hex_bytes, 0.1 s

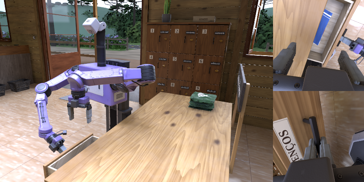R -407 723 1003, 73 58 -36, -52 82 26, 12. L -282 431 906, 0 100 0, -95 0 31, 94. Base. Camera 1414, 1 29 96, 100 -2 0

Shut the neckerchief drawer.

8007A787F800800800FFF800800800800800800000800800800
